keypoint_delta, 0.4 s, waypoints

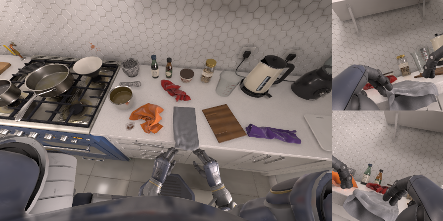R 147 653 138, -46 55 70, 3 -77 63, 52, tips 15 13 125, 24 80 126, 6 80 126, -10 40 66, -21 39 59. L 41 653 145, 54 55 64, -4 77 -64, 52, tips 15 -13 124, 24 -80 126, 6 -80 126, -10 -40 66, -21 -39 59. Base. Head 6 57. Camera 1095, 0 84 54, 100 0 0

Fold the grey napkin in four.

R500523515501494514501467512t500494500i500506500m500506500r500500500l500500500 L505523516503494515503467512t500505500i500494500m500495500r500500500l500500500
